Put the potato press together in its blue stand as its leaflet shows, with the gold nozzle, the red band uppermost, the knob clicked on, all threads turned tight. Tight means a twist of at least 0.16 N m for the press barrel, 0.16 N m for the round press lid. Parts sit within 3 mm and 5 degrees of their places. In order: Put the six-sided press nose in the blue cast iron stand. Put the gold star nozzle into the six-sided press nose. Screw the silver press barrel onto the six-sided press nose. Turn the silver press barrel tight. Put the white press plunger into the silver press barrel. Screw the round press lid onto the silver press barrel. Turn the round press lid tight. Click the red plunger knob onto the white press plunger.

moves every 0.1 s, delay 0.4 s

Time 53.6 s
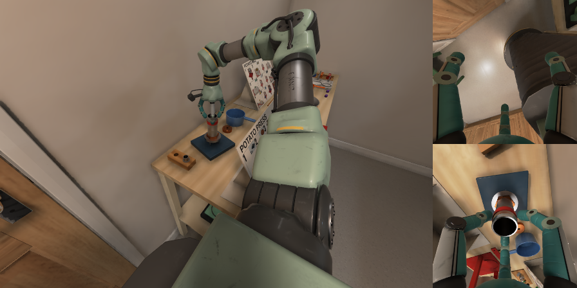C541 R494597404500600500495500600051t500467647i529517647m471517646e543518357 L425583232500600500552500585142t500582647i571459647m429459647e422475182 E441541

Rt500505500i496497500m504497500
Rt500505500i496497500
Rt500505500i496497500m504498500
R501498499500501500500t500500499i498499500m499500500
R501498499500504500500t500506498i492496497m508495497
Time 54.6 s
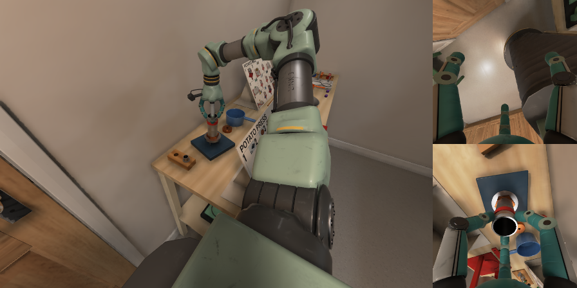C541 R494597405500600500497500600042t500471646i525514647m475515646e543518357 L425583232500600500552500585142t500582647i571459647m429459647e422475182 E441541

R501498498501572500500i479490490
R501498498501575500500
R501498498500576500500
R501498499500576500500
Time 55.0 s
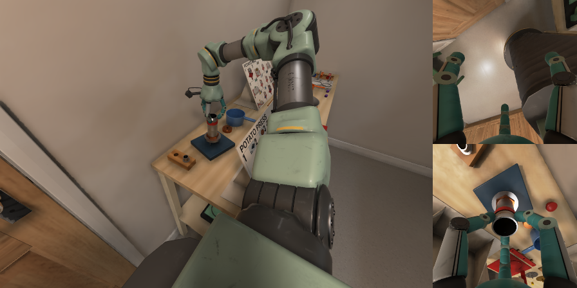C541 R494597404500600500538500593040t500473646i524513646m476515646e542518357 L425583232500600500552500585142t500582647i571459647m429459647e422475182 E441541

R501498499500576500500e494498500
R500498498500576500500
R501498498500576500500
R501498498500576500500
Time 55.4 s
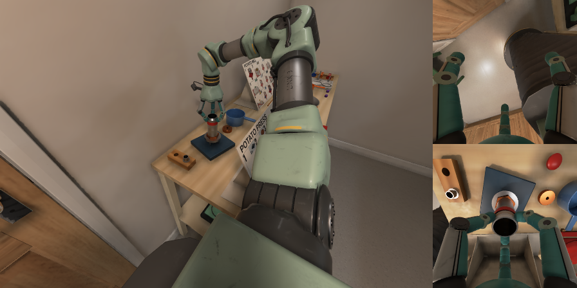C541 R494597404500600500594500534040t500473646i524513646m476515646e542516357 L425583232500600500552500585142t500582647i571459647m429459647e422475182 E441541

R500498498500577500500
R500498498500577499500
R500498498500576499500
R500498498500576500500
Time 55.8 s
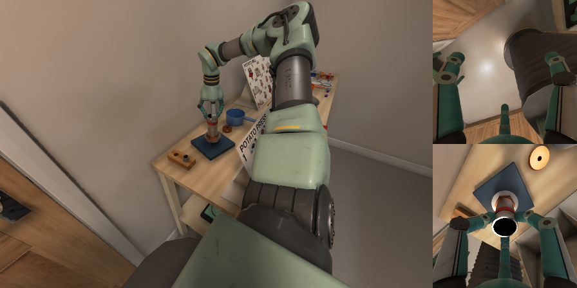C541 R494597404500600500588500452040t500473646i524513646m476515646e540515356 L425583232500600500552500585142t500582647i571459647m429459647e422475182 E441541

R501498498500576500500e492494499
R501498498500576500500
R501498498500576500500
R500498498500576500500
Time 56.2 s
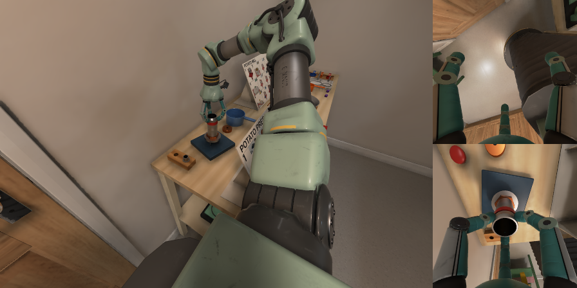C541 R494597404500600499522499402040t500473646i524513646m476515646e538512355 L425583232500600500552500585142t500582647i571459647m429459647e422475182 E441541

R500498498500576500500
R500498498500576500500
R500498498500576500500
R500498498500576500500
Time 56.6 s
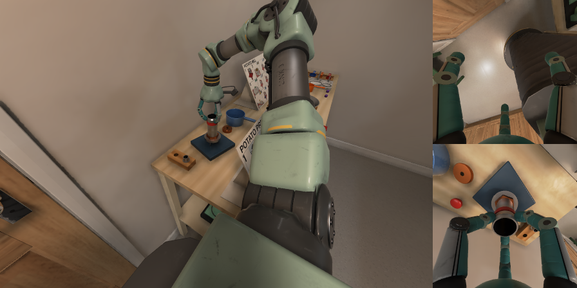C541 R494598404500600500441499419040t500473646i524513646m476514646e536510354 L425584232500600500552500585142t500582647i571459647m429459647e422475182 E441541

R500498499500576500500i479490490m519488491e481492496
R500498499500574500500
R500498499500565500500
R501498499501551500500
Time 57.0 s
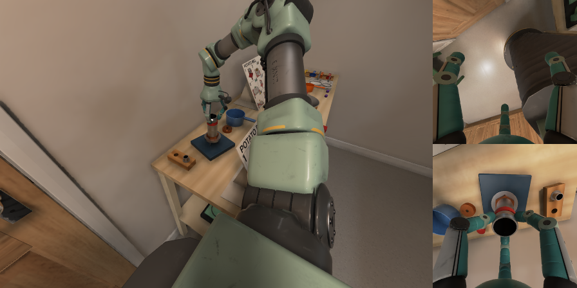C541 R494598404500600500400500491040t500473646i524513646m475514646e531507353 L425584232500600500552500585142t500582647i571459647m429459647e422475182 E441541

R501498498501532500500
hold
hold
R500498499500501500500
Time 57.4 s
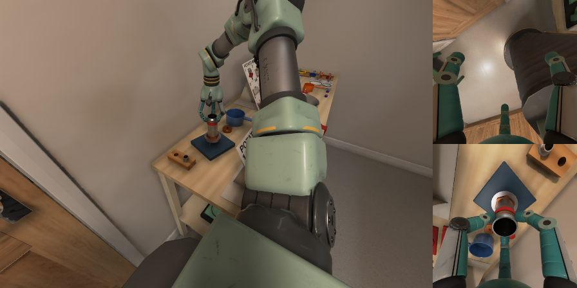C541 R494598404500600500424500564040t500473646i524514646m475514646e525503351 L425584232500600500552500585142t500582647i571459647m429459647e422475182 E441541

hold
hold
hold
Rt500508497i489495496m510494496
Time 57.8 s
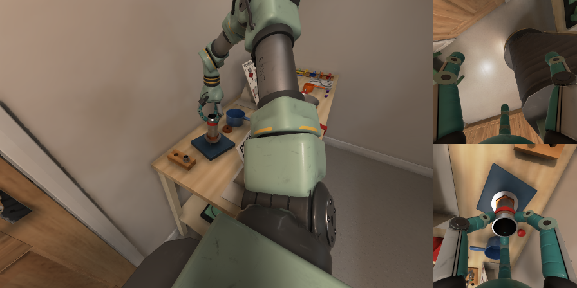C541 R494598404500600500438500579040t500473646i524514646m475514646e523502350 L425584232500600500552500585142t500582647i571459647m429459647e422475182 E441541

R501498498500499500500t500501500i499500500m501500500
R501498498500497500500t500498500i501501500m499501500
R501498498500493500500t500497500i502501500m498501500
R500498499500482500500t500497500i503501500m497501500
R500498499500469500500m498501500
R500498499500453500500t500498500i502501500
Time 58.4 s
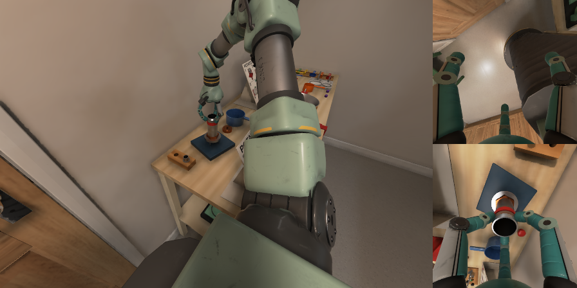C541 R494598404500600500438500579041t500472646i524514646m474515646e522502351 L425584232500600500552500585142t500582647i571459647m429459647e422475182 E441541

R501498498500442501500t500498500
R501498498500434501500i501501500
R501498498500431500500t500499500i501501500
R500498499500430500500m499501500
